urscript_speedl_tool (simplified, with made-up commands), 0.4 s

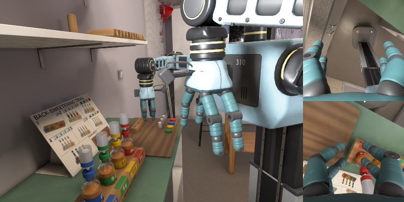R -33 278 831, -1 100 -1, 16 -1 -99, 31, tips 18 -24 131, 19 24 131, -19 24 131, -19 -24 131. L 97 154 352, 0 100 0, -26 0 96, 112, tips 19 66 131, 19 -66 131, -19 -66 131, -19 66 131. Base. Camera 485, -2 25 97, 100 6 0

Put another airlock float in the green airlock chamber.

right: speedl(in_tool([0.077, -0.206, 0.081, 0.00, 0.01, 0.09]), a=5)
right: rq_move(182)
right: set_thumb([0.000, 0.000, 0.000])
right: set_index([0.000, 0.000, 0.000])
right: set_middle([0.000, 0.000, 0.000])
right: set_ring([0.000, 0.000, 0.000])
left: speedl(in_tool([0.000, 0.000, 0.000, 0.00, 0.00, 0.00]), a=5)
left: rq_move(0)
left: set_thumb([0.000, 0.000, 0.000])
left: set_index([0.000, 0.000, 0.000])
left: set_middle([0.000, 0.000, 0.000])
left: set_ring([0.000, 0.000, 0.000])
set_base([0.000, 0.000, 0.000])
